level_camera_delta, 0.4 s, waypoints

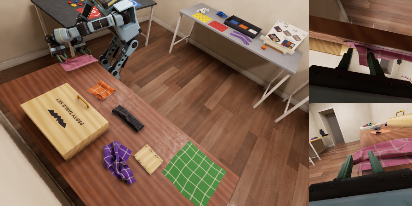R -435 979 1301, 75 -2 -67, -67 0 -75, 40. L -577 978 1141, 61 43 -67, 74 0 68, 40. Base. Camera 1005, 15 76 63, 98 -19 0

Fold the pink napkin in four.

R461480541516501517500 L461484532518508515500 B500500500
